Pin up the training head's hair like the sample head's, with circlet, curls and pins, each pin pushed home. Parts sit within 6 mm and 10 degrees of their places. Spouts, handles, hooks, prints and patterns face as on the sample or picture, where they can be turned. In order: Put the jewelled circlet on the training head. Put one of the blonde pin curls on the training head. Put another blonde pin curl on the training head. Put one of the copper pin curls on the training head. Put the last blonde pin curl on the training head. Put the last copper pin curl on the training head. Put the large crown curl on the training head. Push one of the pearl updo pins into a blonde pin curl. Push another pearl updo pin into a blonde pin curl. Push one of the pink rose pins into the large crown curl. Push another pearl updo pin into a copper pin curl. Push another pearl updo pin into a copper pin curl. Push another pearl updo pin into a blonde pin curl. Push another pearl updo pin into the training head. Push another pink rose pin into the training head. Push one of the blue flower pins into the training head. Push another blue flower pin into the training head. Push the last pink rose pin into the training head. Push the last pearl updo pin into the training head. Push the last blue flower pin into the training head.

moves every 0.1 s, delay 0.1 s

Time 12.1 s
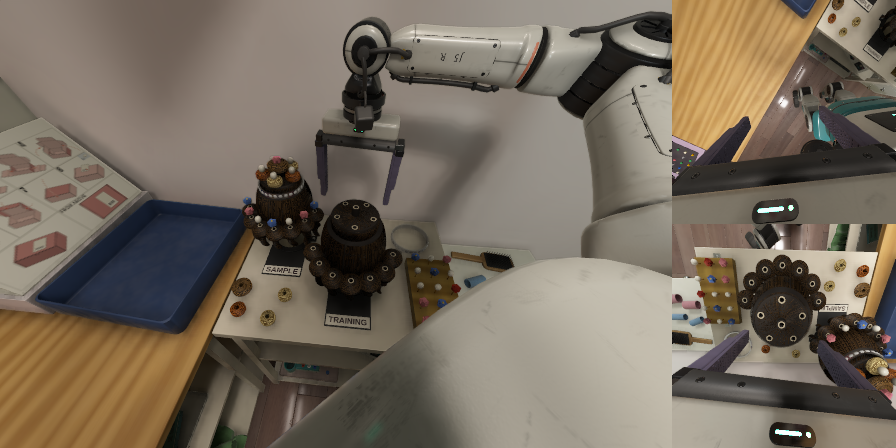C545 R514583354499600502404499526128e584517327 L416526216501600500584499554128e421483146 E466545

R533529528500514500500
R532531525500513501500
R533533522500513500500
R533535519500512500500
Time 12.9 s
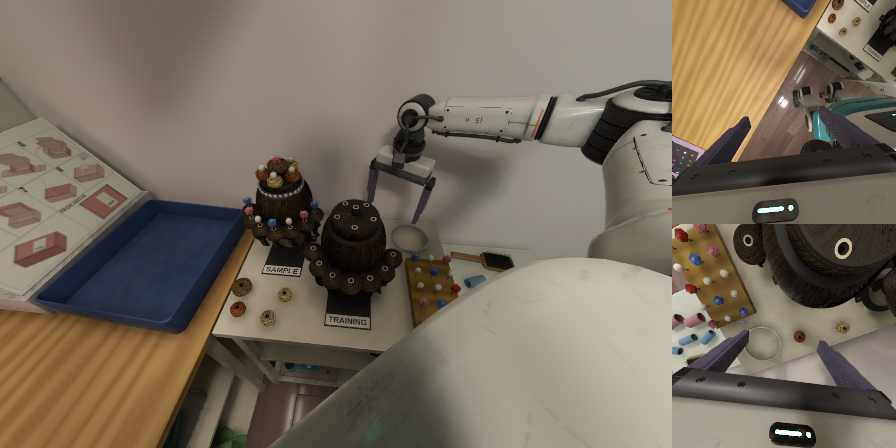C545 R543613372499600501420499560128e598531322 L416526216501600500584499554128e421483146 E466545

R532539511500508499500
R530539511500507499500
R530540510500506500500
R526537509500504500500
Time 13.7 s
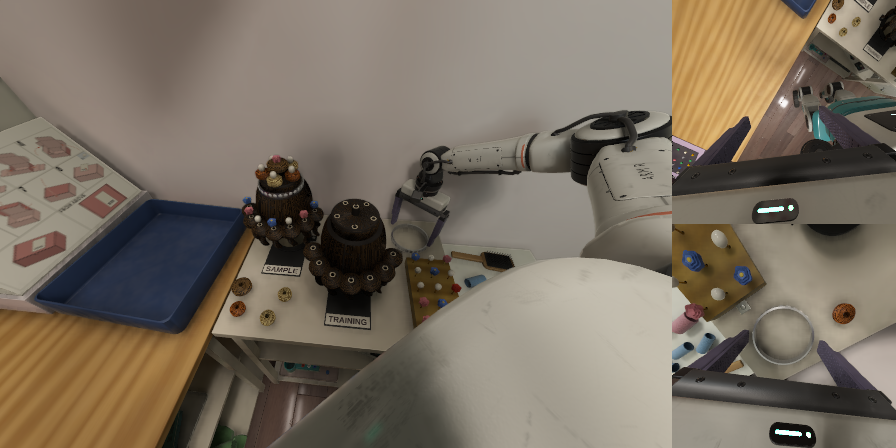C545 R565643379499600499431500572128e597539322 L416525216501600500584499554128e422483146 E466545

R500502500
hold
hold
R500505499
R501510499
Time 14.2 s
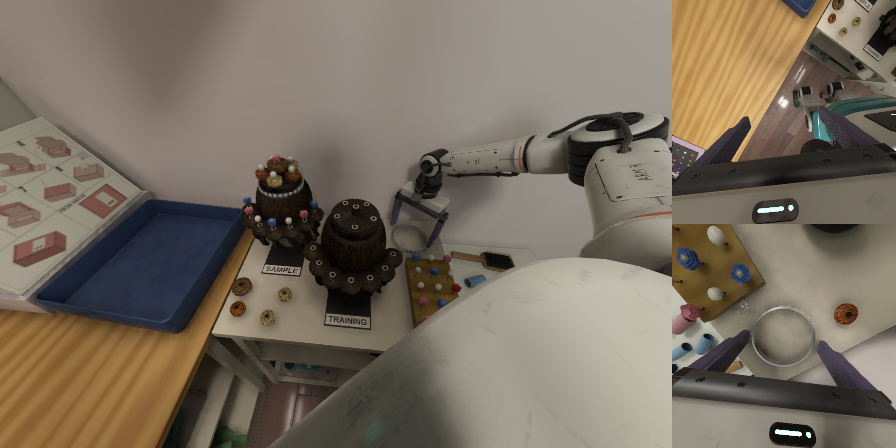C545 R565644379499600500431500572128e597539322 L416525216501600500584499554128e422483146 E466545

R501511500
R500509501
R499505500
hold
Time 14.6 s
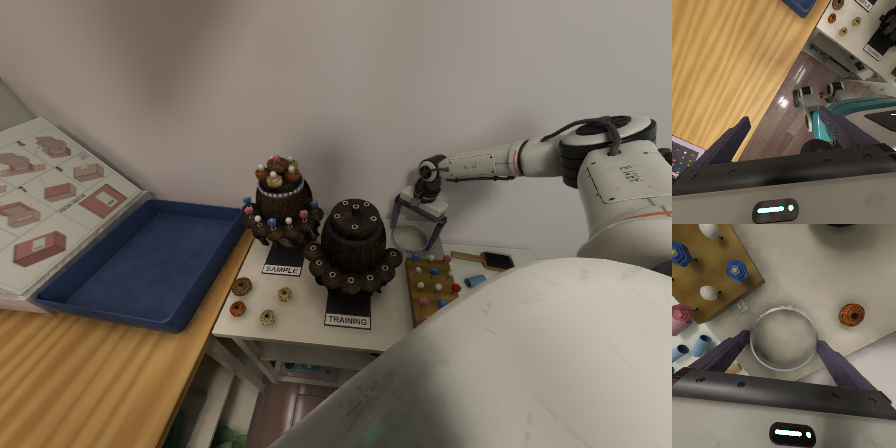C545 R565648379500600500431500572128e595541323 L416525216501600500584499554128e422483146 E466545

hold
R500500500500500500488
hold
hold
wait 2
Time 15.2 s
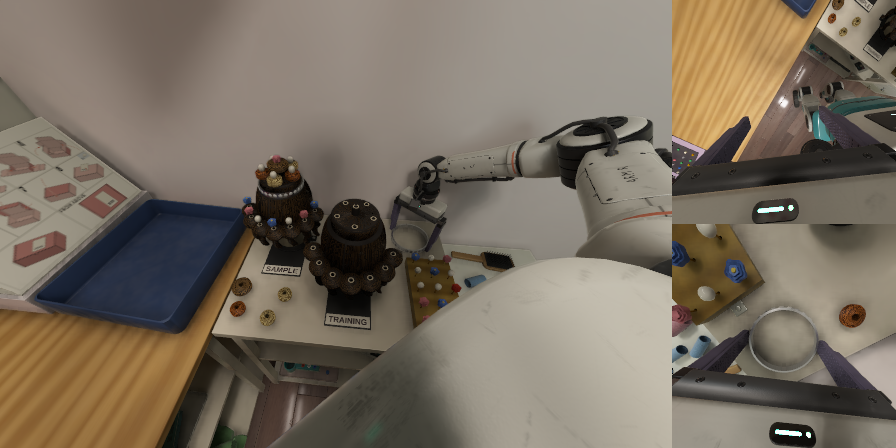C545 R565649379500600500431500572123e595541324 L416525216501600500584499554128e422483146 E466545

hold
R500499500
R500493500
R500485500
R496476500
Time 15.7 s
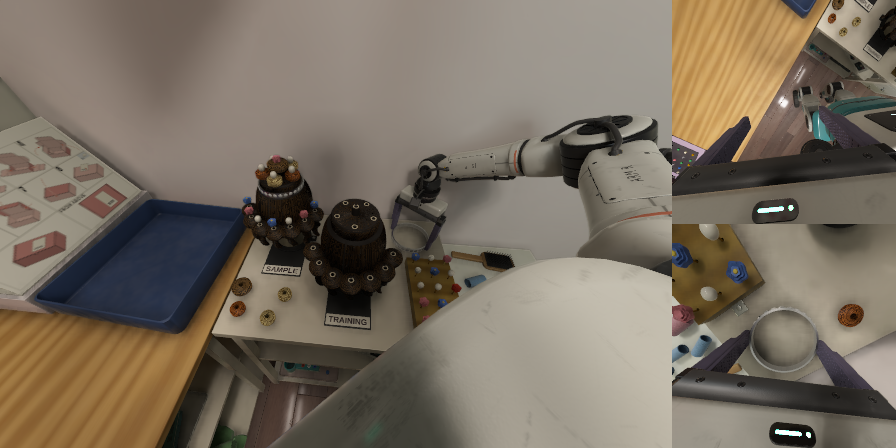C545 R565647379500600500431500572122e596540323 L416525216501600500584499554128e422483146 E466545

R491468500
R487461501500501499500
R484457500
R482454499499501500500
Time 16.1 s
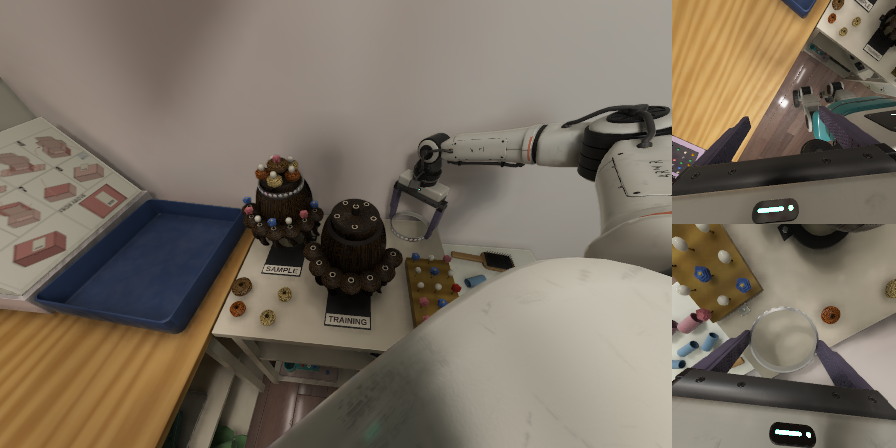C545 R560631380500600500431500573122e599537321 L416525216501600500584499554128e422483146 E466545

R481453498498502500500
R479453497499502500500
R478453495499502500500
R477454493499503500500e492484504
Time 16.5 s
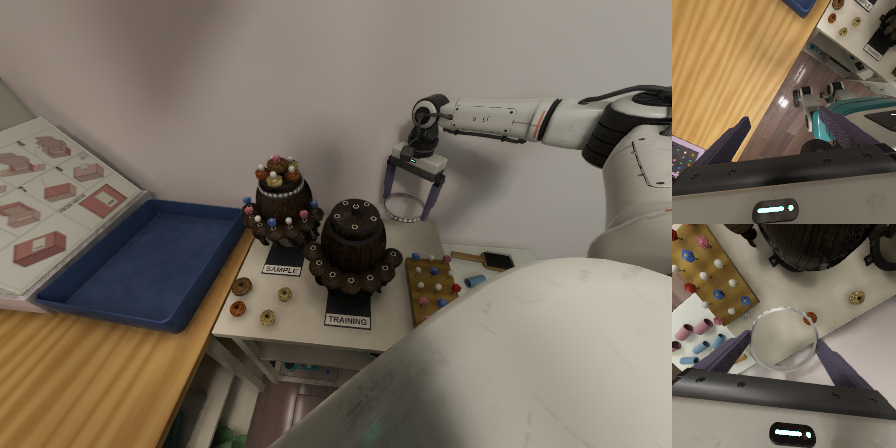C545 R552610379500600499434501575122e598532321 L416525216501600500584499554128e422483146 E466545

R476455490499503500500
R475457487499503500500
R473460483499503500500
R471464478500503500500
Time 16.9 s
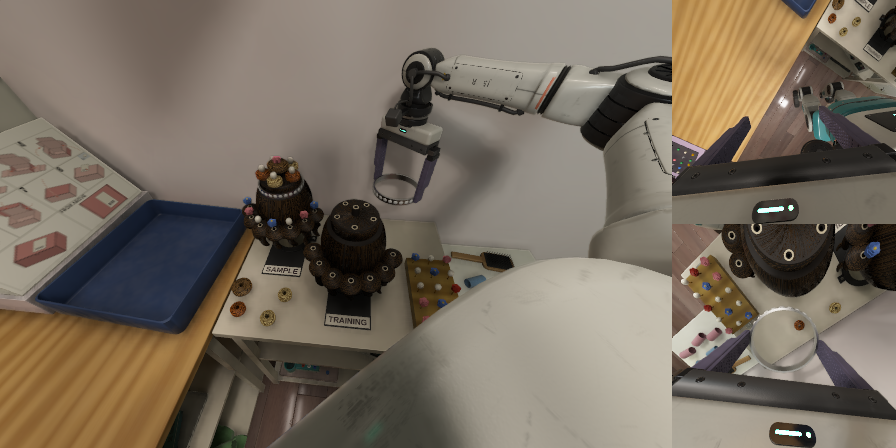C545 R541591374500600498437502578122e595526323 L416526216501600500584499554128e421483146 E466545

R469468473500503500500
R468474468500503500500e491486502
R468481465500503500500e490486502
R468488464500503501500e489489503
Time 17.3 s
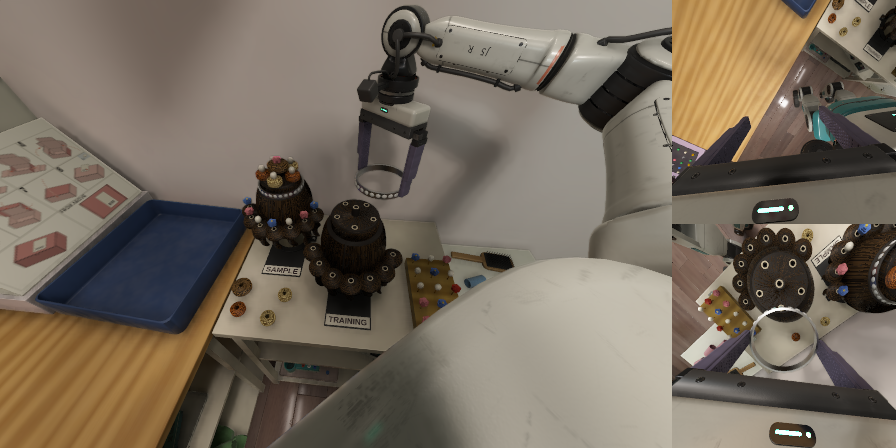C545 R526577361500600499441501581122e591520324 L416526216501600500584499554128e421483146 E466545

R470494464500502501500e489491503
R474499469500502501500
R479504475500502500500
R488509486
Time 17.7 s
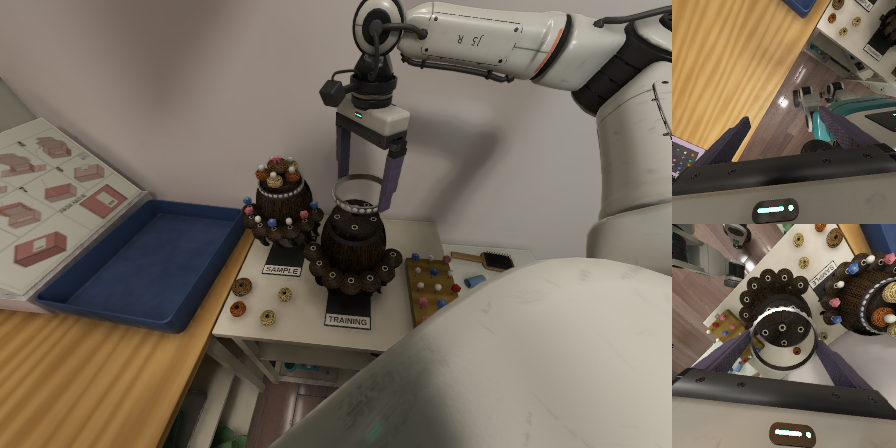C545 R514575347500600500444500583122e586516325 L416526216501600500584499554128e422483146 E466545

R496511496
R500507500
R501502500
hold
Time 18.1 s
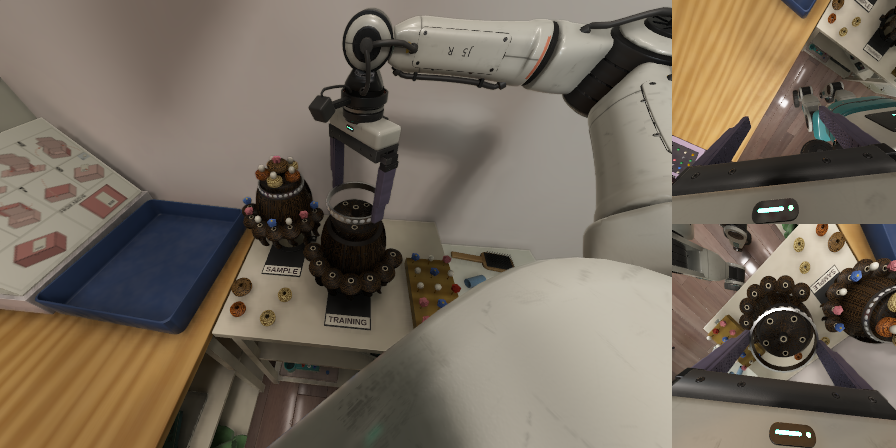C545 R512579344500600500445500583122e584516326 L416525216501600500584499554128e421483146 E466545

hold
R501507501
R501515501
R501519500
R501520499
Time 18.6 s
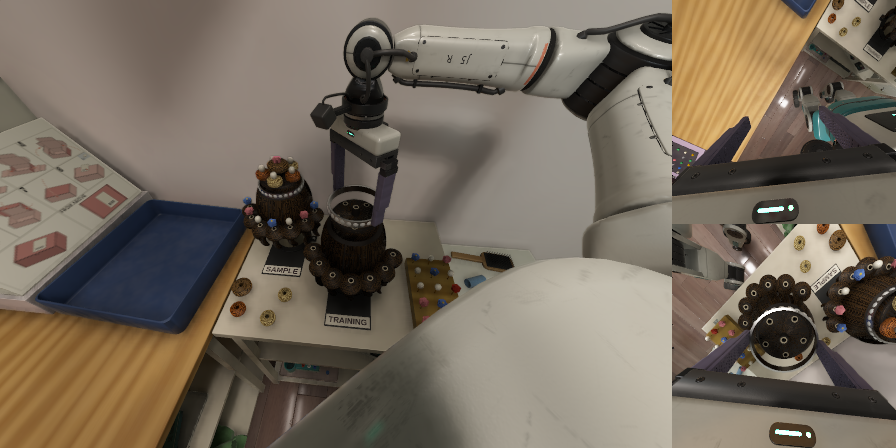C545 R512582344500600500445500583122e585518326 L416526216501600500584499554128e421483146 E466545

R500519500
R500518500
R500515500
R500511500500500500510
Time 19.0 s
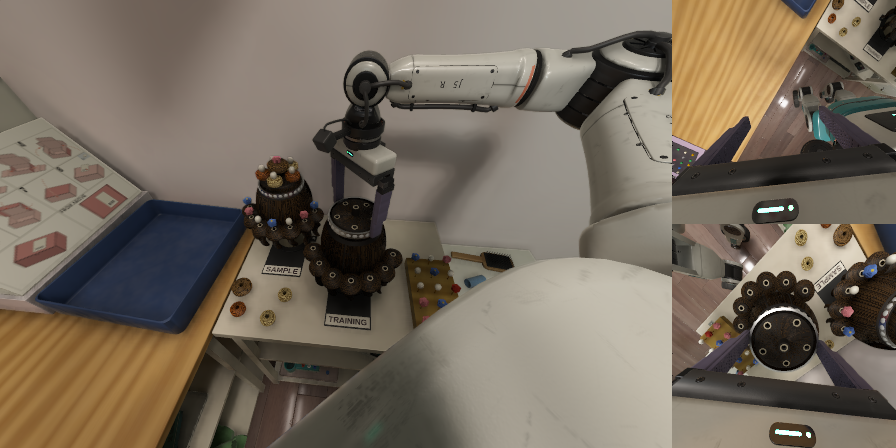C545 R512591344500600500445500583122e585521327 L416525216501600500584499554128e421483146 E466545

R500506500
hold
hold
R500499500
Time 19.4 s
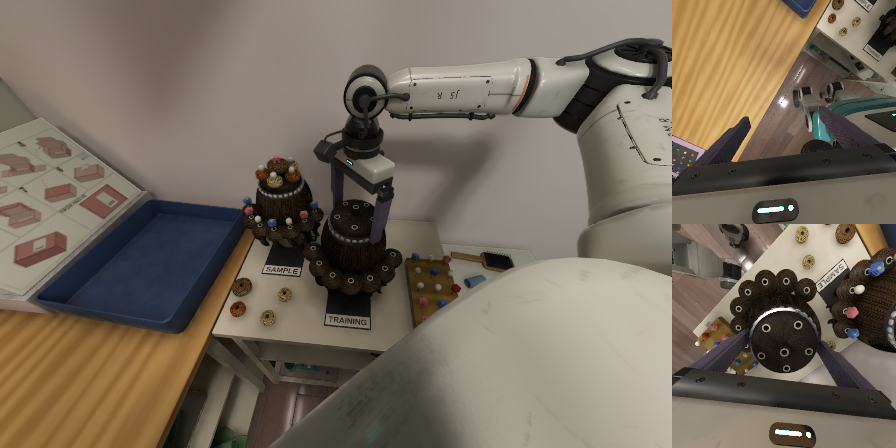C545 R512594344500600500445500583128e585522327 L416526216501600500584499554128e421483146 E466545

R500492500e499494499
R500483500
R500475500
R499470501500501501500
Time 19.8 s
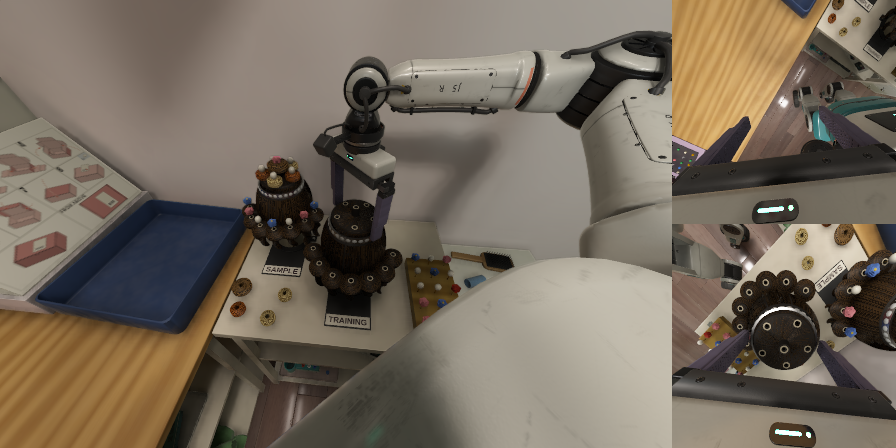C545 R512590344500600500445500583128e585520327 L416526216501600500584499554128e421483146 E466545

R499472507500504501500
R499478513500509500460
R498485519500513501460
R497491524501515502460
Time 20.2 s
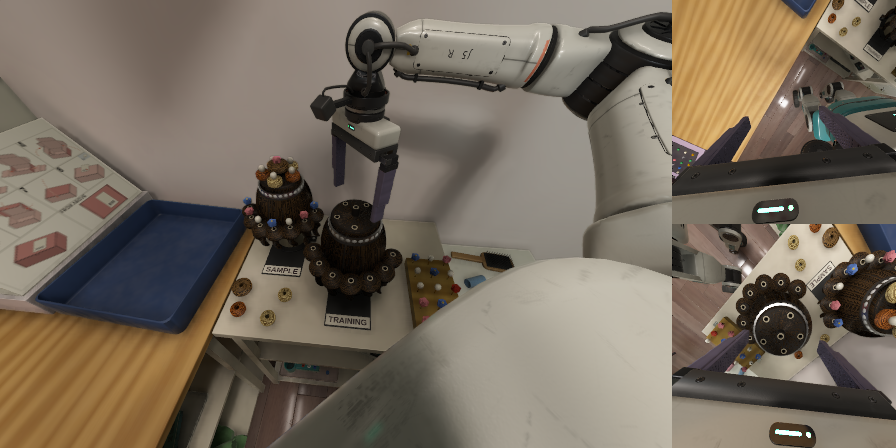C545 R512578347499600500451500587128e584517326 L416526216501600500584499554128e421483146 E466545

R497497528501517502500
R496503530501518501460e491497503
R495510532502518502460e489498504
R494516532502518502460
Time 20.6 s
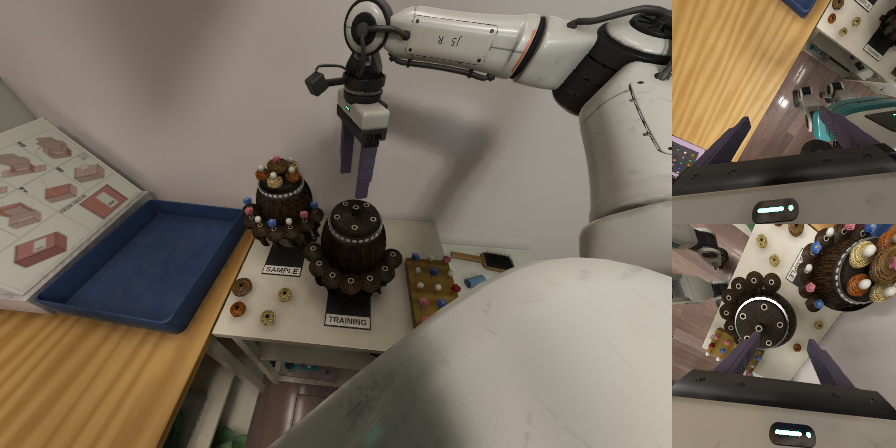C545 R511577359497600501475498597088e581516328 L416526216501600500584499554128e421483146 E466545

R495523531501517502500
R494528530501517503500
R494533528502518503500
R494537526502518502500
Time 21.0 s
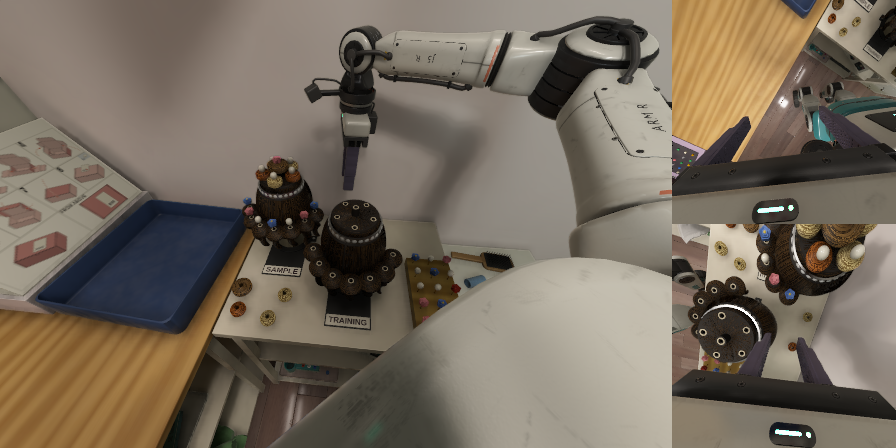C545 R508586373494600504502497600048e576519330 L416526216501600500584499554128e421483146 E466545

R494541524501518503500
R494543522501518503500
R494544520501518503500
R494545519501517503500e484517505
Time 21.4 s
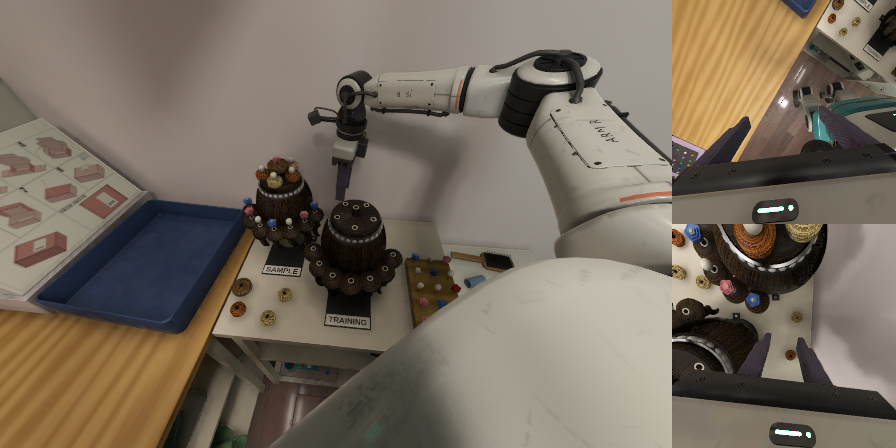C545 R506604384493600507530496595048e569526334 L416526216501600500584499554128e421483146 E466545

R494545517501517503500
R494543515501518504500
R495541513501517504500
R496537511501516503500
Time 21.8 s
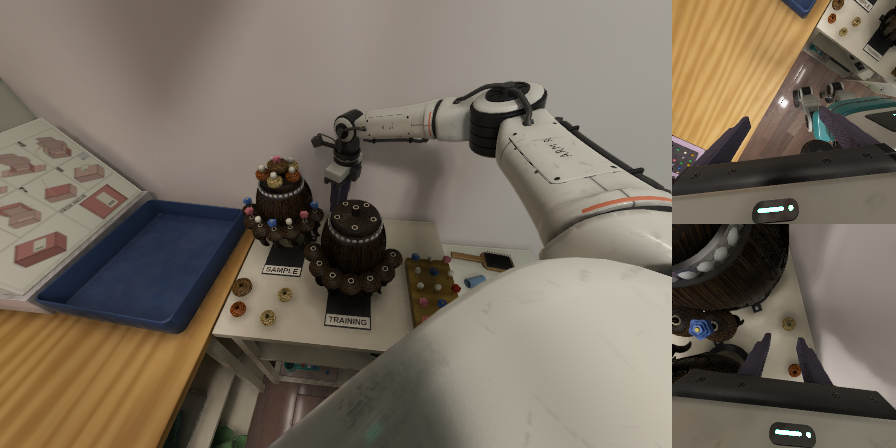C545 R504624392490599509555497583048e562535336 L416526216501600500584499554128e421483146 E466545

R496532508501513503500
R497528506501510503500
R499521504500506502500
R499513501
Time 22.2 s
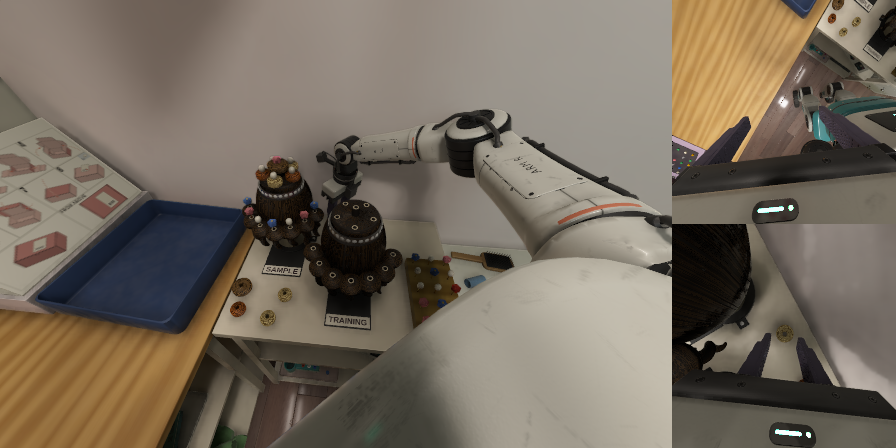C545 R502639396488599512571500570048e557544336 L416526216501600500584499554128e421483146 E466545

R499506500
hold
hold
R500508500
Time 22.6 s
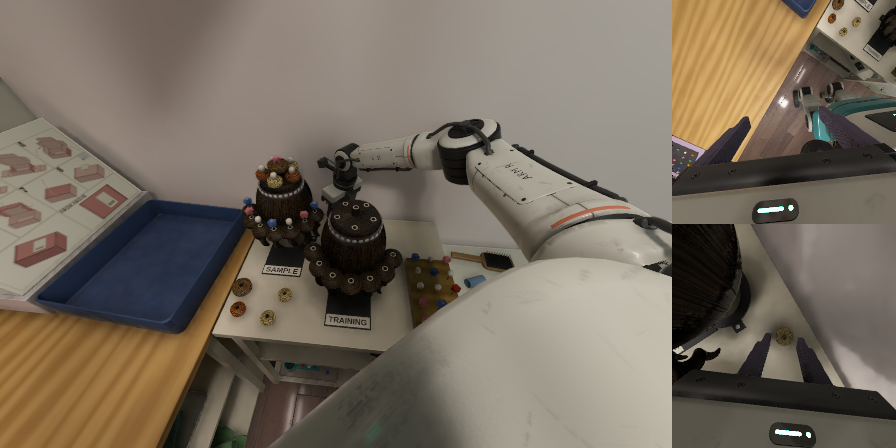C545 R502643396488598512572500569048e555546336 L416526216501600500584499554128e421483146 E466545

R499515501
R499514501
R500510500
hold
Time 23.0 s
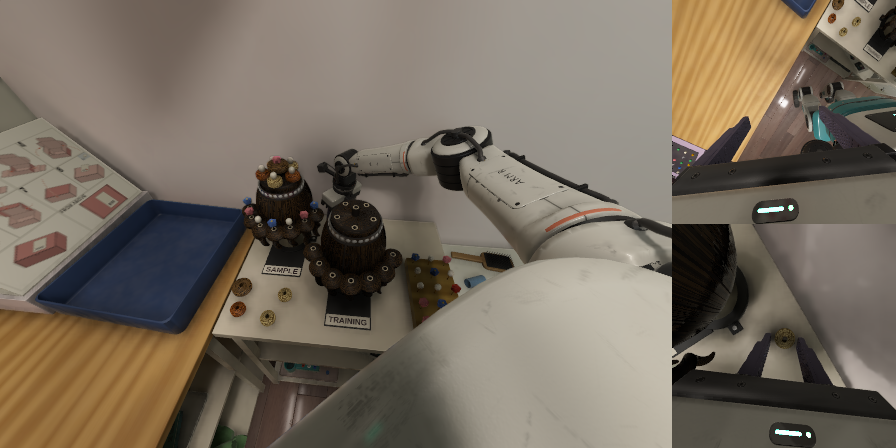C545 R502648396488598512572501569048e553549335 L416526216501600500584499554128e421483146 E466545

R500502500
R500500500501500500481
hold
hold
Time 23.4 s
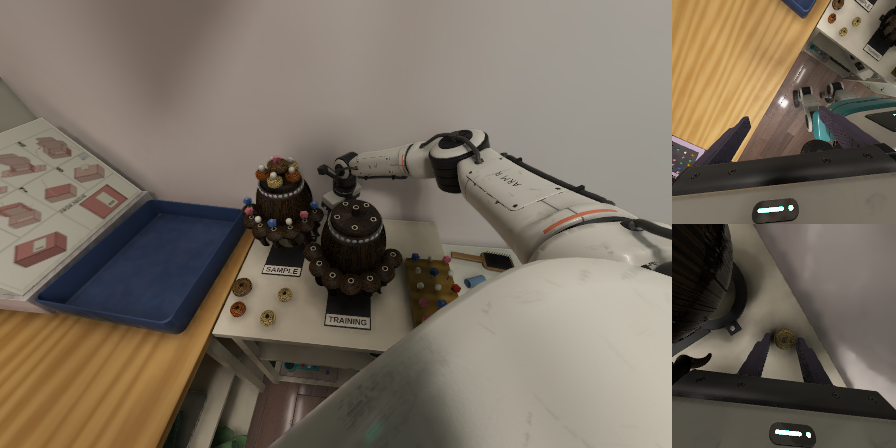C545 R502649396488598513572500569048e553550335 L416526216501600500584499554128e421483146 E466545

hold
hold
hold
R500499500
R500493500
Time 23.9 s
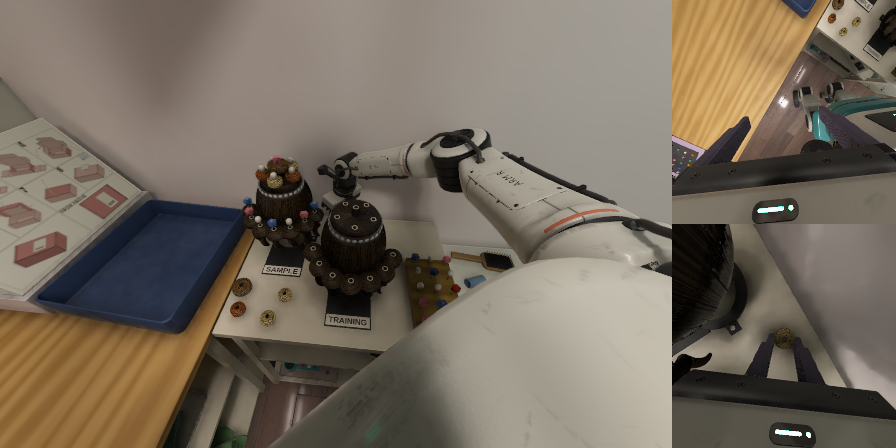C545 R502649396488598513572500569035e553550335 L416526216501600500584499554128e421483146 E466545

R500486500
R500475496
R499465491499500500500
R500457487
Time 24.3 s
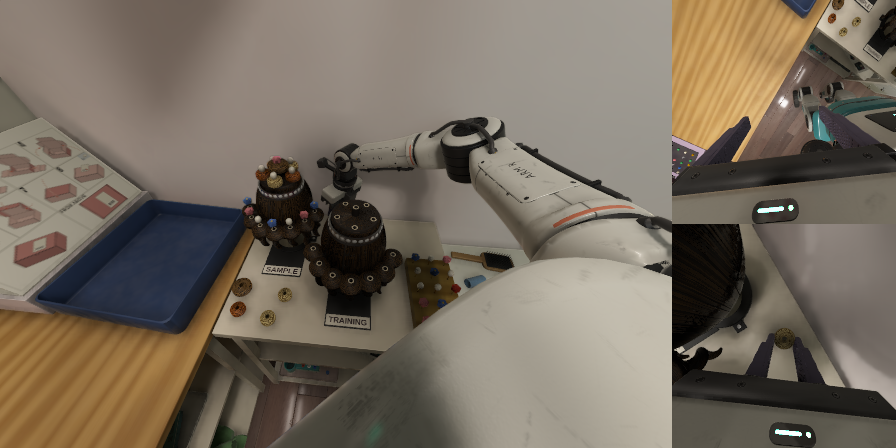C545 R502640395488598513572500569035e556545336 L416526216501600500584499554128e421483146 E466545

R500453485e519469498
R500452483499499500500
R500452481
R501452480499499500500
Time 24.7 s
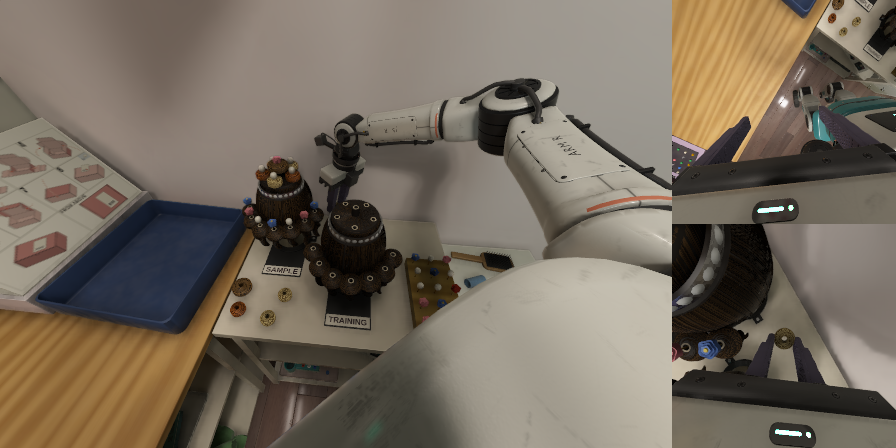C545 R501620388487598513572500570035e565532335 L416526216501600500584499554128e421483146 E466545

R501452478
R501454476499499501500
R502455474
R504458470499499500500e515481491
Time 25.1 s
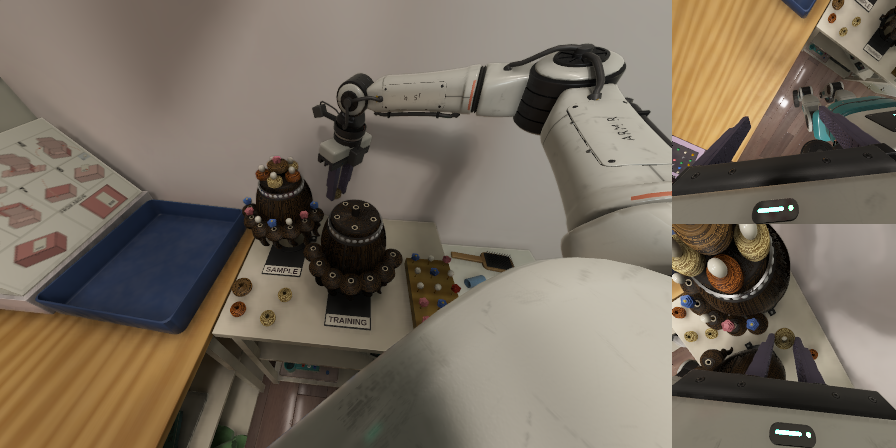C545 R502598378486598513571501570035e575523332 L416526216501600500584499554128e421483146 E466545

R505460466
R506465462499498499500
R508470459
R510478457499499499500
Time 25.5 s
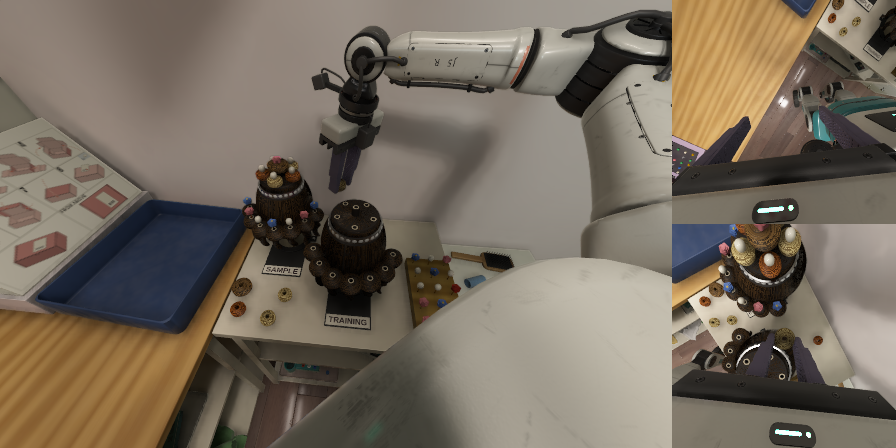C545 R504581362486598513570501572035e583516327 L416526216501600500584499554128e421483146 E466545

R512485455499498499500
R512491456
R511497458499499499500e515499491
R509502464499499499500
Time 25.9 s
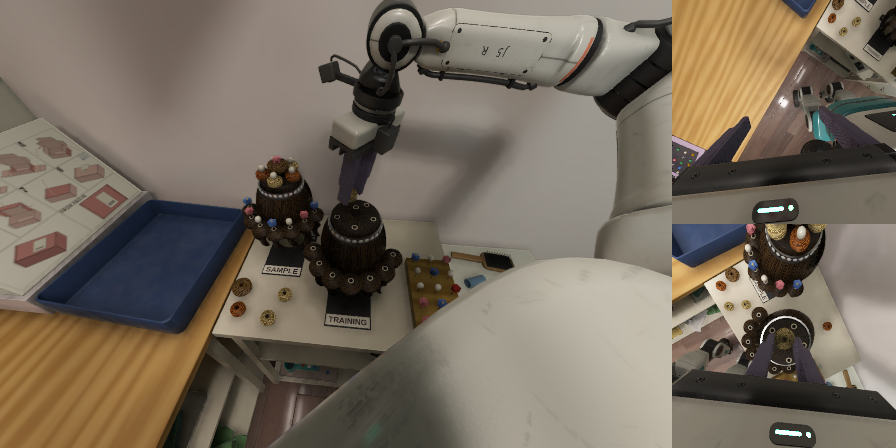C545 R509575343486598513568500573035e591516322 L416526216501600500584499554128e421483146 E466545

R508506473
R504510485
R501511495
R500507500
